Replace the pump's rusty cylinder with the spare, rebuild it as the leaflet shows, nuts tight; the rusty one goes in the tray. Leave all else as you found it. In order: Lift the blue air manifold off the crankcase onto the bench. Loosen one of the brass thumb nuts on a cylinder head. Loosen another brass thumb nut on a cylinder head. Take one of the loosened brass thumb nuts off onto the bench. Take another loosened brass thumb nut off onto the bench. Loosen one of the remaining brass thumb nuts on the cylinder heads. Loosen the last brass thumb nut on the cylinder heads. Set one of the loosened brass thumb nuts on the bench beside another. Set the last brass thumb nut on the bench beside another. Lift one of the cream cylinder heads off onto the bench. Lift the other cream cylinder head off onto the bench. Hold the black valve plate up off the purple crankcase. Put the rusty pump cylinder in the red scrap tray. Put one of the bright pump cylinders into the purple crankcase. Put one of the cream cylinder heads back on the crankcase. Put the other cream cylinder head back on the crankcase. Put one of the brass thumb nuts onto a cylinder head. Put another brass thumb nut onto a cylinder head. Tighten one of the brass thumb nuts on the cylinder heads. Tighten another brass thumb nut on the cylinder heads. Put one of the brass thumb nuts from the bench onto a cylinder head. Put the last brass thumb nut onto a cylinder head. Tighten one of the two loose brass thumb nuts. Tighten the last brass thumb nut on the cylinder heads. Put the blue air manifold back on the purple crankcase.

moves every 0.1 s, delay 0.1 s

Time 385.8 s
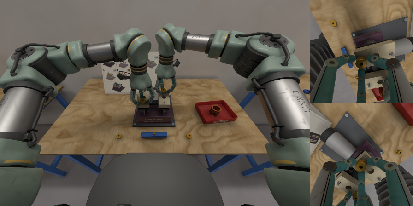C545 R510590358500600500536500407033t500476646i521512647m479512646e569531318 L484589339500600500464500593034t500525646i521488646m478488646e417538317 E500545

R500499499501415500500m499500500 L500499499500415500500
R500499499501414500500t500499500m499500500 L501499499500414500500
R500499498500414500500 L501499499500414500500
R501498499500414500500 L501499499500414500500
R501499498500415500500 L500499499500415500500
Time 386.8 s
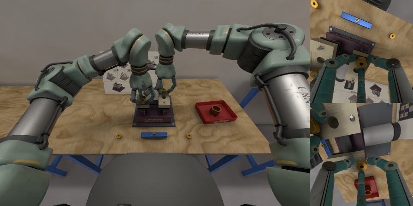C545 R510590358500600500560500580035t500474646i522512647m478513647e568526317 L484590338500600500440500420035t500525646i522487646m478487646e420553320 E500545

hold
hold
hold
Rt500503500i496498500m504498500 Lt500497500i498501500m503502500
Rt500504500 L500499499500501500500t500496500i497502500m504502500
R501498499501501500500i496498500m504498500 Lt500496500m504502500
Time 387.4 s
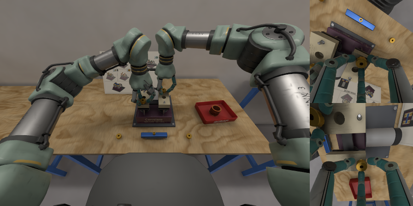C545 R510590358500600500553500585034t500475646i522512647m478512647e567526317 L484590339500600500447500415034t500525646i521488646m478487646e421554320 E500545

R501498498501502500500t500504501i495498500m504497500 L500499499500502500500t500496500i497502500m504502500
R501498498500504500500t500504501i496498500m504498500 L500499498500503500500t500496500i497502500m504502500
R500499498500509500500t500504500i500500499m503498500 L500499498500509500500t500501500i499500500m504502500
R500499499500529500500t500503498i493496497m505497497 L500499499500529500500t500496498i495503498m505503497
R500499499500551500500t500507496i487493493m510493494 L500499499500552500500t500491496i489507495m511506494
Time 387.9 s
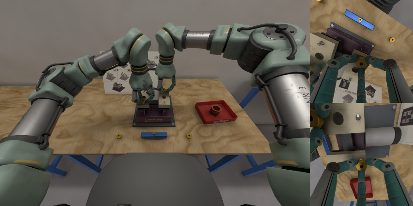C545 R510589358500600500556500583025t500480647i519510648m483510647e568526317 L484590339500600500444500417025t500520647i518489646m483490647e421554320 E500545

R500499499500570500500t500510495i483491492m514491492 L500499499500570500500t500489495i487508493m513507492
R500498498500580500500i484493492m513492493 L500498499500579500500e497483498
R500498498500584500500t500511495i483493492m514493492 L500498498500583500500i487508493m514507493
R500498498500585500500t500512494i482492490m516492491 L500498499500585500500t500489495i485509492m516507492
R501498498500585501500t500514493i480490489m518491489 L500498499500585499500t500487494i483511490m518508490
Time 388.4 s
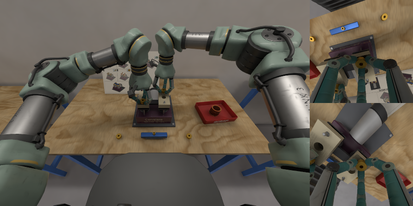C545 R510590358500600500599500515022t500481646i518509646m484509646e568527317 L484590339500600500401500485022t500519645i517489646m484491646e419548319 E500545

R501498499501585500500i479490488m519490489 L500498499500585500500i482511490m519509490
R501498499501585500500 L500498498500585500500t500487494
R501498499500586500500e499512504 L500498498500585500500
R501498499500586500500 L500498498500585500500
R501498499500586501500 L500498499500585500500
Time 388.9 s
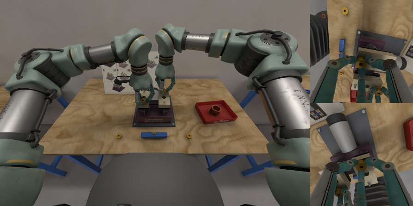C545 R510590358500600500557500418021t500481646i517509646m484508646e568530318 L484590339500600500443500582021t500518645i516489646m483491646e418541318 E500545

R501498498500586500500 L500498499500585500500e500487497
R501498498500585500500 L500498499500586500500m520508489
R501498498500585500500 L499498499500586500500
R501498498500585500500 L499498499500586500500
R501498498500586500500 L499498499501585500500
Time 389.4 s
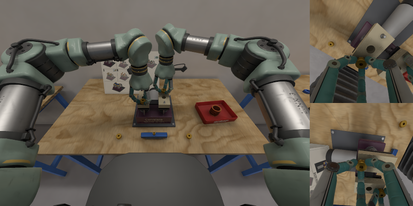C546 R510590358500600500451500413021t500481646i517509646m484508646e569534319 L484590338500600500549500587021t500518645i516489645m483491646e418535316 E500545

R501498498500582500500 L499498499501581500500
R501498498500561500500 L499498499501560500500
R501498498500537500500 L499498499500536500500
Ri480490489m521491488 L500498500500516500500i484511490m521507489
hold
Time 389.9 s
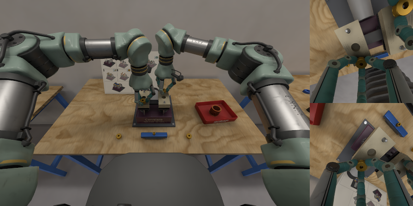C545 R510590358500600500401500488021t500482645i517509646m484509646e569538320 L484590338500600500599500512021t500518646i516489645m483492646e418530315 E500545

hold
hold
hold
Rt500510495i484493492m516492491 Lt500490495i487508493m516506492
R501495498t500503499i494497498m506497498 L499495499t500497499i495503498m506502498
R501487497500499500500t500499500i501500500m499500500 L499487499t500501500i501500500m499500500
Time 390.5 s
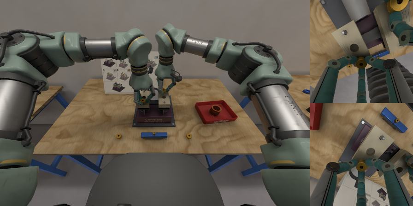C545 R510590358500600500400500493022t500482645i517509646m484509646e569538320 L484590338500600500600500507022t500519646i516489646m483492646e418530315 E500545

R503478494500497500500t500498500i502501500m498501500 L496478497501497500500t500502500i502499500m498499500
R509476485500491500500t500497499i503501499m498501499 L488477490501489500500t500502500i503498500m498498500
R518482473500483500500t500495500i503502500m497502500e524493493 L476482480500480500500t500503500i504497500m497498500
R530490458500473500500t500491501i508505500m492505500 L461490468500468500500t500509500i508496500m493495500
R539495447500465500500t500492501 L450497461500459500500t500508500m493495500
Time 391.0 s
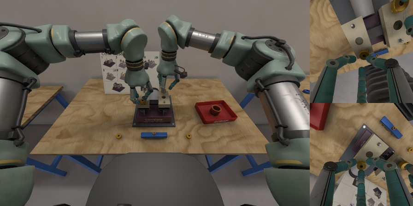C545 R513584354500600500401500484030t500477645i521511646m480511646e572534318 L480584335500600500598500519030t500523646i520487646m479490646e415526313 E500545

R545499438500459500500t500494501 L446510458500451500500t500506500i505498501
R547502434500456500500i502502500m497502500 L447525459499447500500i503499501e446533479
R545513437499454499500 L456544465499445500500e453546484
R541528444499453499500t500499500 L464560472499444500500e462555488
R534547454499453499500 L471571477499445500500e469557489
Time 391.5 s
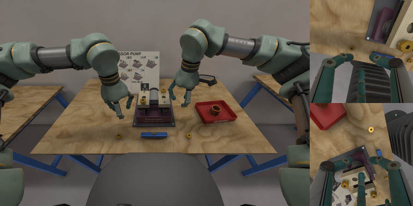C545 R530585332500600501424501435045t500470647i527515646m473515646e594534311 L461592322501600500567499574045t500530646i526485647m473485646e394534306 E500545

R528561462499453499500 L475574480499446500500e473558488
R524570467499454500500 L479568482500453500500
R521572470499455500500 L483559485500461501500
R518566473500461500500 L488548489500473501500
R514557478500468500500 L493539493500483500500
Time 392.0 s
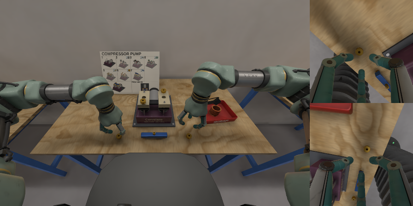C545 R540609318500600500475500403046t500469647i527515646m473516646e608546304 L452618315500600500510500599045t500530646i526485647m473485646e384555301 E500545

R510547485500478500500 L497525496
R506538491500487500500
R503525495500493500500
R501513497 L500501499
hold
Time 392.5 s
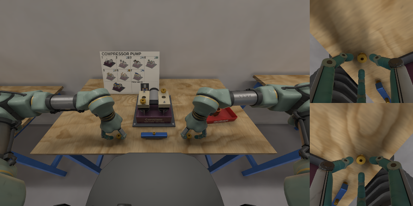C545 R543626314500600500500500400046t500469647i527515646m473516646e612556302 L451626314500600500499500600045t500530646i526485647m473485646e382562299 E500545

hold
hold
hold
R500499499
hold
R500500500 L501498500
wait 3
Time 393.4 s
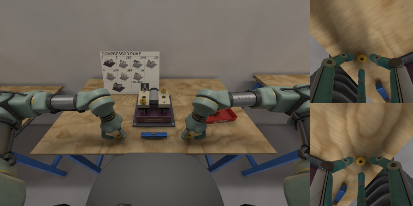C545 R543627314500600500501500400046t500469647i527515646m473516646e612557302 L451626314500600500499500600045t500530646i526485647m473485646e382562299 E500545

L500499499
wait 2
R501507500t500508500i493496500m507496500 L500508500t500493500i493504500m507504500
R501515501t500512500i490494500m510494500 L500516500500500501500t500489500i490506500m510505500
R501517501t500512500i490494500m510494500 L499519501t500489500i489506500m510505500
R501514501t500502499i497498499m503498499 L500515500t500498500i496502499m503502499
Rt500505498i493496497m506496497 L500508500t500494497i491505495m509505495
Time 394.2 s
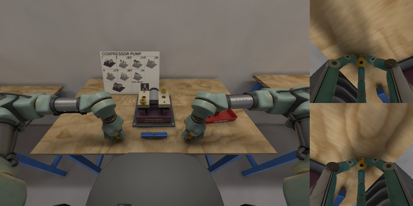C545 R544631314500600500501500400025t500480647i518511647m482510647e612559302 L451631314500600500499500600025t500520646i518490647m482489647e383564299 E500545

Rt500505497i493496496m507496496 Lt500489494i485509491m516509491
R500501499t500507497i491495496m509495496 L500501499t500486493i481511489m519511489
Rt500507497i490494496m509495496 Li482510490m518510490
Rt500508497i489494495m510494496
Ri488493495m511494495 Lm517510491
Rt500509496i488493494m512493494
Rt500510496i487492494m513493494
R500499499t500511496i486491493m514492494 L500498499
R500495499t500512495i485491492m515492493 L500495499
R500486499i483490491m516491492 L500486499
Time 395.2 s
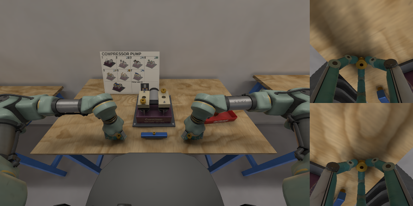C545 R544632315500600500501500400022t500481646i517510646m484509645e612561302 L451632315500600500499500600021t500519645i516491645m483490645e383566300 E500545

R500474499i484491492m515492492 L500474500t500492497i489506495m511507495
R499461500500497500500t500510496i487492494m512493494 L502462501501497500500
R497453501500492500500 L503453503501493500500
R492447504500483500500 L507448507500485500500m512507494
R487442508500473500500t500512495i485491492m514493493 L511443513500477500500t500490496i487507493m514508493
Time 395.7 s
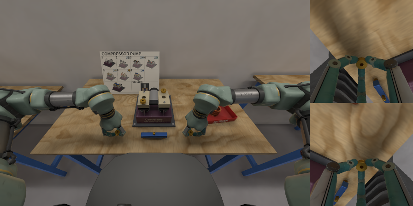C545 R543621315500600500505500400022t500481646i517510646m484509646e612555302 L451621315500600501496499600022t500520645i516491645m483491645e383560300 E500545

R482435512500462500500t500513493i483490490m516492491 L515436519500468500500t500488495i485508492m516509492
R479429514500454500500t500515493i481489489m518490490 L518430523500462500500t500487494i483509490m518510490
R475426516500449500500 L521428525500458500500
R472430518500447499500t500514493i481488489 L523430528500456500500
R463444525500446500500 L528443535500456500500
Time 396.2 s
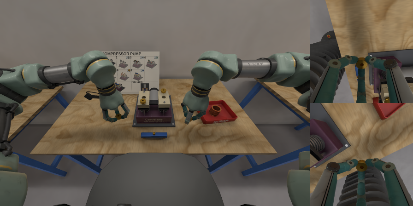C545 R536596320500600500554500416021t500482646i517510646m484509645e606537304 L457597323499600500453499588021t500519645i515491645m483491645e389548305 E500545

R455461531500446500500 L534458543500455499500
R447478537500448500500 L541476553500455499500
R445491539500451500500 L545489559500455500500
R451497535501459500500 L546497561500456500500
R461500527501468500500 L545500558501459500500
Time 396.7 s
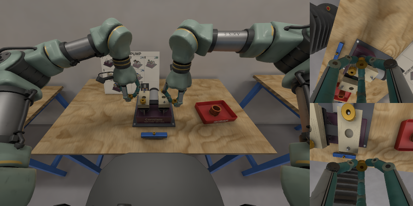C545 R519584333500600499595499469021t500482646i517510646m484509645e587524310 L471584342500600499412500547021t500519645i515491645m483491645e406540313 E500545

R476500516501480500500 L538501548502466500500
L529501537502474500500
L518500522501484500500
hold
L503499504
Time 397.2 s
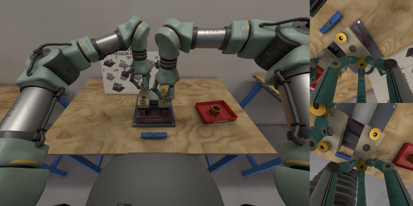C545 R511584339500600500600500491021t500482646i517510646m484509645e576523314 L483585358500600499401500510021t500519645i515491645m483491645e425540320 E500545

L501499501501499500500
hold
Rm518491490 L500499499
R500499499 L500500498
R499504498 L500504497
R499509498500500501500 L500509497
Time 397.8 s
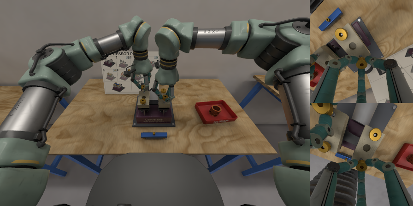C545 R510584339500600500600500491021t500482646i517510646m484509645e576523314 L484585359500600500400500508021t500519645i515491645m483491645e427540320 E500545

R499512498 L500512497
R499512498 L499512498
R500509498500504500500 L500509499500504500500t500487494i484509492m518511490
R500506498500511500500 L500505499500511500500
R500502499500531500500 L500502499500532500500
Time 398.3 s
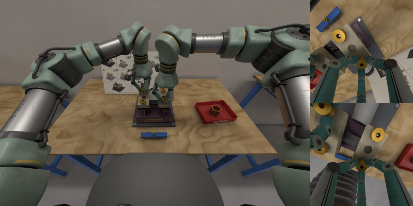C545 R510589338500600500600500490021t500482646i517510646m484509645e576526315 L484589358500600500400500509021t500519645i515491645m483491645e426543320 E500545

R500501499500553500500 L499501499500553500500
R501501500500570500500 L499501500500571500500
R501500500500579500500 L499500500500579500500
R501500500499583500500 L499500500500583500500
R501500499499584500500 L499500500500584500500
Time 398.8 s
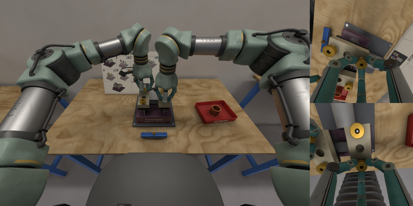C545 R510589339500600500574501433021t500482646i517509646m484510645e577529316 L484589359500600500426500567021t500519645i515491645m483491645e426540320 E500545

R501501499499585500500 L500500500500584500500
R501500499500584500500 L500500500500584500500
R501500499500584500500 L500500499501584500500e503492499
R501500499500584500500 L500500499501584500500
R501500499500584500500 L500501499500584500500
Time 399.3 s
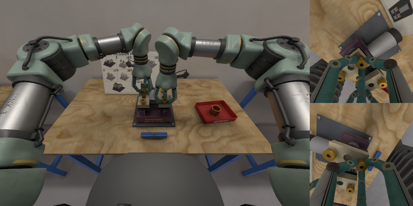C545 R510589339500600500474500403021t500482646i517509646m484510645e577533317 L484589359500600500526500597021t500519645i515491645m483491645e426534319 E500545

R500500499500585500500 L500500499500584501500
R500500498500585500500 L500500499500585501500
R500500498500585501500 L500500498500585500500i486510491m519509489
R500500499500584501500m516489490 L500501498500585500500
R500500499500582501500 L500501498500583500500
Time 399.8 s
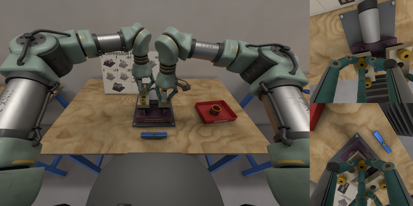C545 R510589339500600500402500480021t500482646i517509646m485510645e577538318 L484589359500600500598500520021t500519645i515491645m483491645e426530318 E500545

R500500499499574500500 L500500498500574500500
R500500499500564500500e497521504 L500500499500563500500
R500500499500555500500e490539507 L499500499500555500500
R500500499500543500500 L499500499500543501500i484509491m517511491
R500500499500528501500 L499500499500528501500
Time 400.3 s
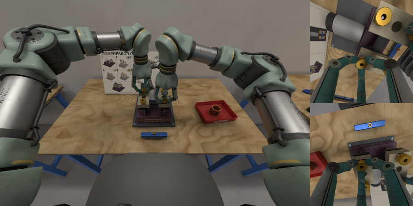C545 R510589339500600500426500568021t500482646i517509646m485510645e576545320 L484589359500600500573500432021t500519645i516492645m484490645e426527317 E500545

hold
hold
hold
hold
hold
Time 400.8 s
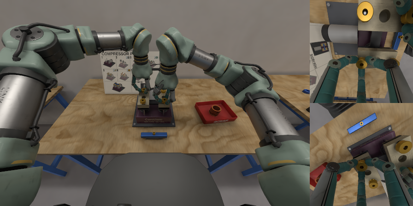C545 R510589339499600500445499584021t500482646i517509646m485509645e574554321 L484589359500600500554501416021t500519645i516492645m484491645e427527317 E500545

R500500499500497499500t500508497i490495495m508494496 L499501498500497500500t500493497i492504496m509505496
R500500499500490499500t500501500i499500500m501500500 L499501498500490500500t500499500i499500500m501500500
R499500499500469499500t500498500i501501500m499501500 L499500498500469500500t500502500i501499500m499499500e500509503
R499500499500447500500t500497500i502501500m498501500e502490499 L499500499500447500500t500503500i502499500m498499500
R500500499500429500500t500496500i503501500m497502500 L499500499500429500500t500503500i502498500m497499500
R500498499500420500500t500497500 L499499499500420500500
